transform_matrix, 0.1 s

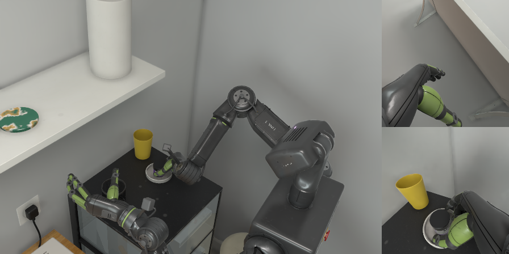R 534 -132 918, 68 7 -73, 10 -99 0, 41, tips 16 8 124, 15 86 125, 7 43 74, -10 40 64, -21 39 59. L 512 244 1186, 79 -59 17, -59 -80 -7, 96, tips 15 12 123, 21 -106 124, 4 -106 125, -13 -107 122, -28 -104 102. Camera -73 860 2011, 36 -71 -61, -85 -51 9
right matrix: 0.724 0.105 0.682 0.534 0.076 -0.995 0.071 -0.132 0.685 0.000 -0.728 0.918; gripper: 0.041; thumb: 0.016 0.008 0.124; index: 0.015 0.086 0.125; middle: 0.007 0.043 0.074; ring: -0.010 0.040 0.064; little: -0.021 0.039 0.059
left matrix: -0.182 -0.591 0.786 0.512 0.043 -0.803 -0.594 0.244 0.982 -0.075 0.172 1.186; gripper: 0.096; thumb: 0.015 0.012 0.123; index: 0.021 -0.106 0.124; middle: 0.004 -0.106 0.125; ring: -0.013 -0.107 0.122; little: -0.028 -0.104 0.102

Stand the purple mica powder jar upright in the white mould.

right matrix: 0.724 0.105 0.682 0.518 0.076 -0.995 0.072 -0.133 0.686 0.000 -0.728 0.955; gripper: 0.042; thumb: 0.015 0.007 0.124; middle: 0.007 0.043 0.073; ring: -0.010 0.040 0.066
left matrix: -0.184 -0.591 0.786 0.511 0.042 -0.803 -0.594 0.244 0.982 -0.076 0.172 1.186
